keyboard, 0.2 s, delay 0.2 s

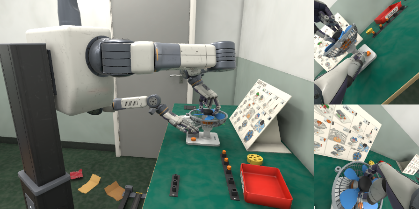R 249 331 987, 0 100 0, 80 0 -60, 49, tips 15 15 125, 23 78 125, 6 79 125, -10 43 56, -22 42 51. L 100 479 1019, 13 99 -3, -94 13 30, 33, tips 56 -104 74, 27 -146 93, 5 -156 98, -18 -146 96, -40 -122 85. Base. Camera 1356, 0 29 96, 100 1 0

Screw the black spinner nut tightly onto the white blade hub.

R> a1 q24 z6 index 0 -1 0 ring 0 -2 2 little 0 0 1 L> x16 middle 0 1 1
